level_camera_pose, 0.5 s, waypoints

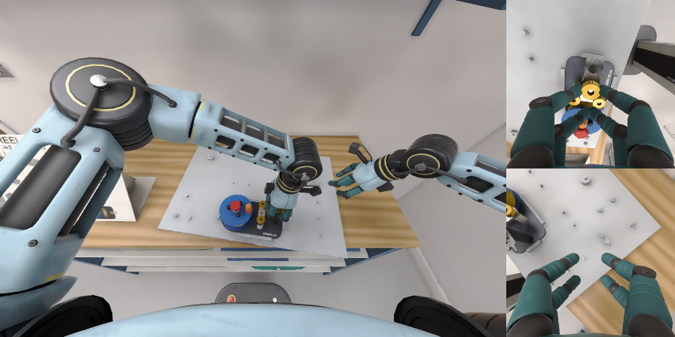R 269 437 288, -30 90 31, 73 1 68, 30, tips 19 -23 131, 19 23 131, -19 23 131, -19 -23 131. L 61 466 218, -15 99 0, -1 0 -100, 18, tips 19 17 130, 19 -17 131, -19 -5 130, -19 4 131. Base. Head 0 52. Camera 582, 0 78 62, 100 0 0
R567609322470590531573501568030t500500500i500500500m500500500r500500500 L515617305485599500499500400018t500500500i500500500m500500500r500500500 B500500500 E500500

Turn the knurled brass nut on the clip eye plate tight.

L515616305485599503480500402003t500470483i500543468m500539466r500460463
